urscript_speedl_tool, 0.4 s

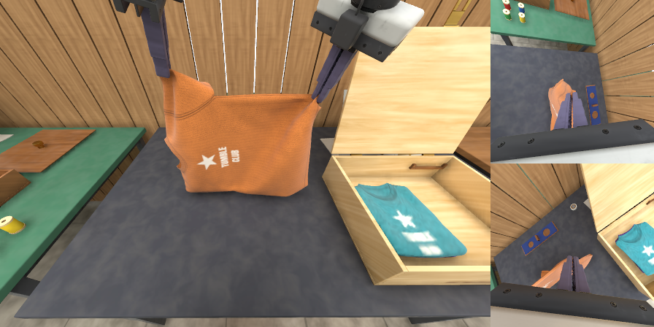R 171 132 382, 0 91 42, 71 30 -64, 3. L -163 76 370, -29 87 41, -2 -43 90, 4. Base. Head 0 42. Camera 1287, 0 67 74, 100 0 0

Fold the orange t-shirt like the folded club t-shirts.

speedl(in_tool([-0.061, 0.044, -0.001, 0.00, 0.00, -0.13]), a=5) # right
rq_move(255) # right
speedl(in_tool([0.013, -0.085, 0.012, 0.11, -0.06, -0.05]), a=5) # left
rq_move(242) # left
set_base([0.000, 0.000, 0.000])
set_head([0.00, 0.00])
